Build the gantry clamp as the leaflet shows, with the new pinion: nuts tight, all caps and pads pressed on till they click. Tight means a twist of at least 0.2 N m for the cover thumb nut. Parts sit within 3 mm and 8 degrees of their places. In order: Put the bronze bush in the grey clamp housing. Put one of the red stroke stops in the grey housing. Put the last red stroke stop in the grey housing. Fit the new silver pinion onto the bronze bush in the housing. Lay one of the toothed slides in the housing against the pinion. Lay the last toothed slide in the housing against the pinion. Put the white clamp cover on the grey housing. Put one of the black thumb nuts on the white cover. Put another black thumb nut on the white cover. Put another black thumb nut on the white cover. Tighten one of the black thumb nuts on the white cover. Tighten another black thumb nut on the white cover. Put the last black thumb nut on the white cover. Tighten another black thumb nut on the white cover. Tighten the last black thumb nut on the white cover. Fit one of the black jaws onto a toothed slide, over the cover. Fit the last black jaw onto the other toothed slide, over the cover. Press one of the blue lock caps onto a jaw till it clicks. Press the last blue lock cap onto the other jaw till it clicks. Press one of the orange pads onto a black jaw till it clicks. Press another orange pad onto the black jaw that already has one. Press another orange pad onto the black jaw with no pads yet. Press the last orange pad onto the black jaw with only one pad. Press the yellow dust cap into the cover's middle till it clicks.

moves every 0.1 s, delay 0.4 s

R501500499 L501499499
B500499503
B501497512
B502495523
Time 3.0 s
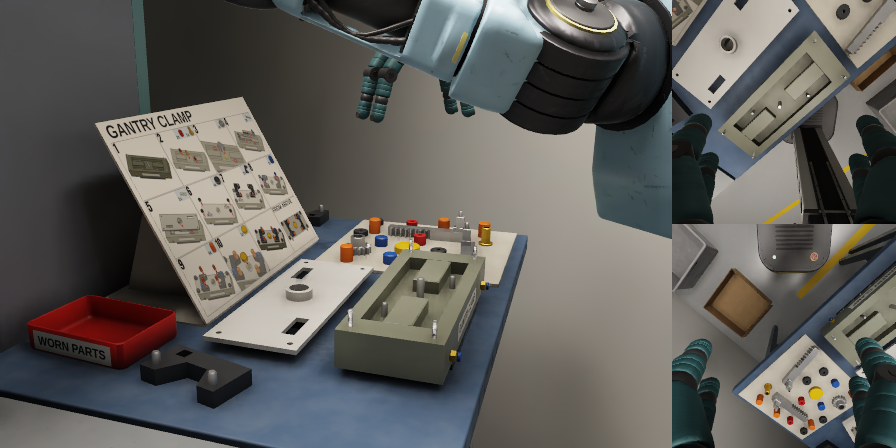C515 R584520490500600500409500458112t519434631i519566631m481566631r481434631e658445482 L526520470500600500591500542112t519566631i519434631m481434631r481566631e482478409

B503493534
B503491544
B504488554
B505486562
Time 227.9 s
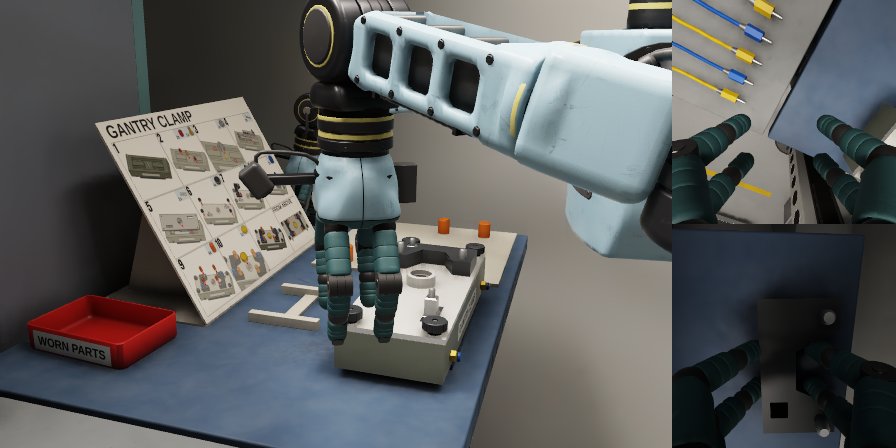C515 R482588597483598505531500595031t518477630i519524631m481525631r481477630e560522562 L503554385500600500489500599052t518534631i519466631m481466631r481534631e548513325

R543465477500501500500e553484522 Le498499500
R552474472
R556480470499501499500
R557482469499501499500
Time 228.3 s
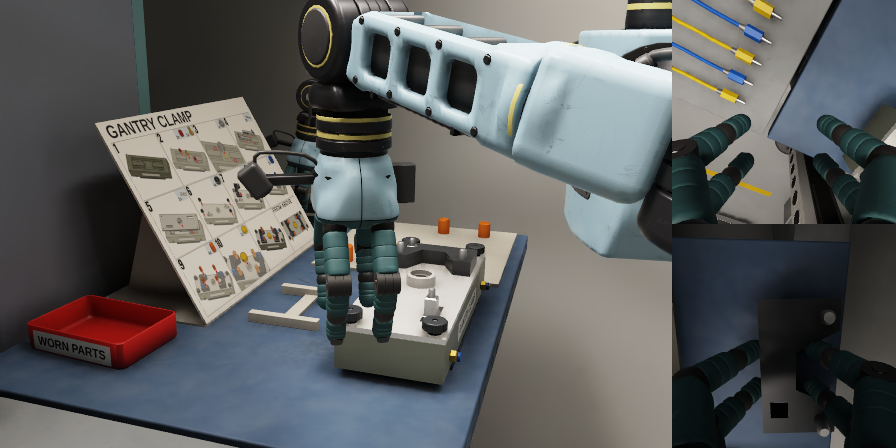C515 R483581596483598505531500595031t518477630i519524631m481525631r481477630e565518565 L503554385500600500489500599052t518534631i519466631m481466631r481534631e549513325

R557483468499502499500
R555484465
R553484461
R548485455499501499500
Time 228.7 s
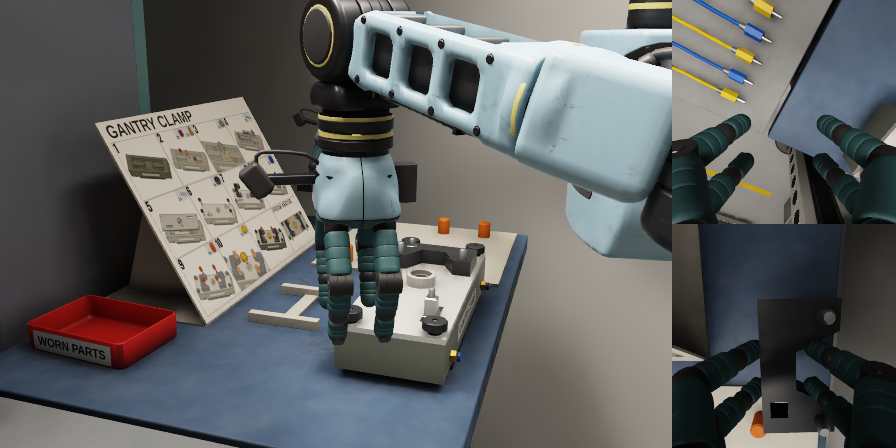C515 R500569587483598506532499595031t518477630i519524631m481525631r481477630e585514572 L503554385500600500489500599052t518534631i519466631m481466631r481534631e548513325

R542486450t501531485m500454471
R534489445499501499500
R527491441
R518493437
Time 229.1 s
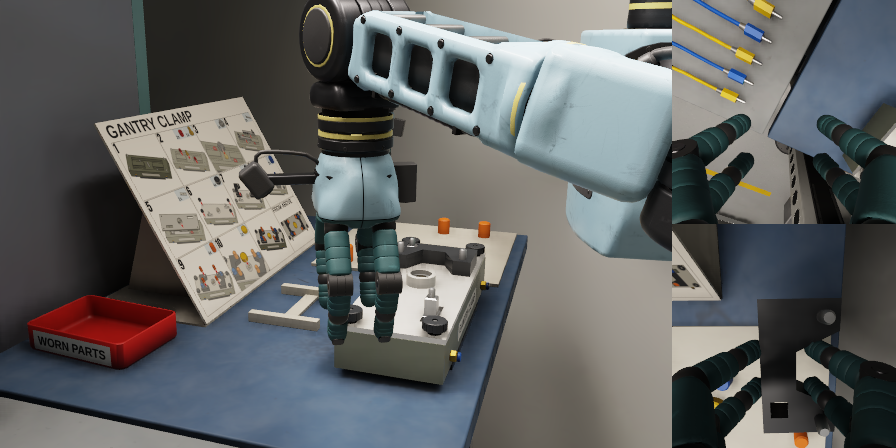C515 R516564577483598507534499594031t518477630i519524631m481525631r481477630e604514573 L503554385500600500489500599052t518534631i519466631m481466631r481534631e548513325

R511494435
R503496434
R498497434
R494499434e445491502
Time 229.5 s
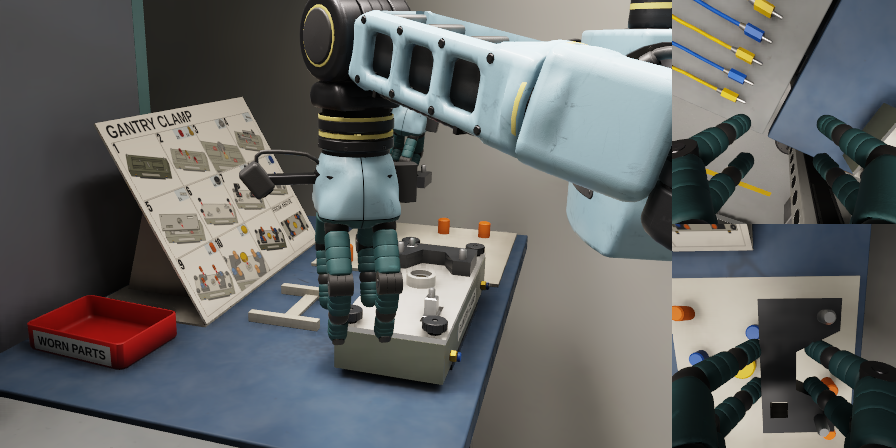C515 R531559558483598507535500594031t519477630i519524631m481525631r481477630e614515572 L503554385500600500489500599052t518534631i519466631m481466631r481534631e548513325

R493499434
R492499434
R493498433
R493499433499500500500
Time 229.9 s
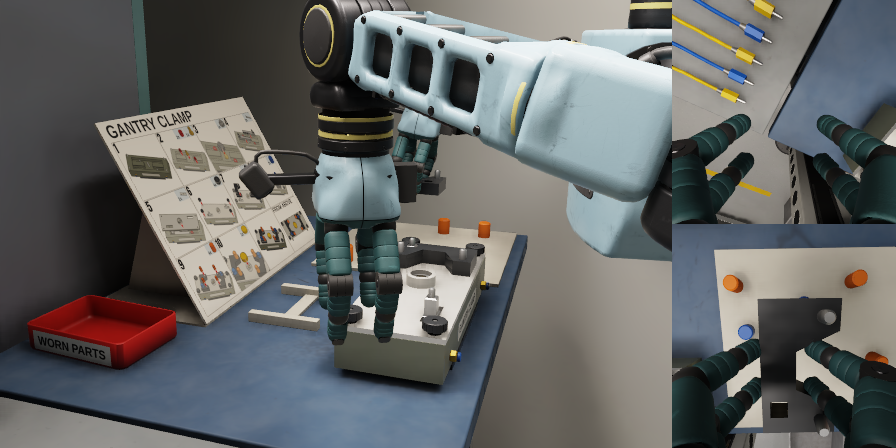C515 R532558535483598507535499594031t519477630i519524631m481525631r481477630e605513573 L503554385500600500489500599052t518534631i519466631m481466631r481534631e548513325

R493499433e428487470
R492499434t499530486e431487462
R492498434e435488455
R492498434e440490448
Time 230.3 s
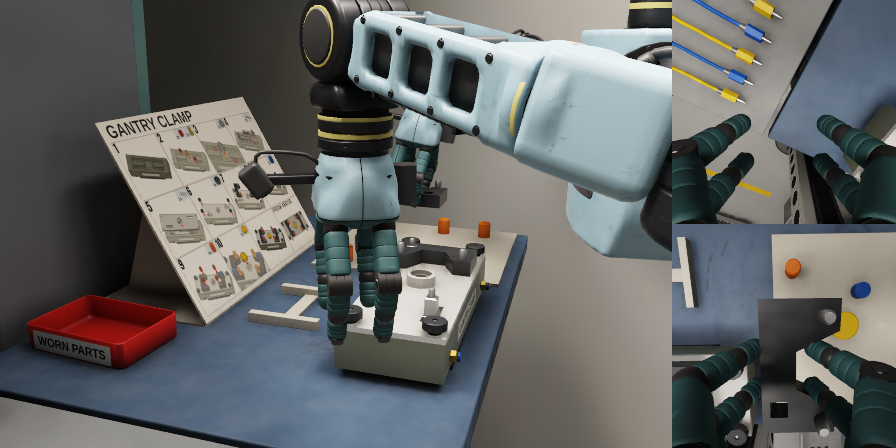C515 R529558513484598507535499594031t519477630i519524631m481525631r481477630e582510572 L503554385500600500489500599052t518534631i519466631m481466631r481534631e548513325

R492499433e446492444
R493499433e453493441
R493499434e460495438
R493499434e467496438
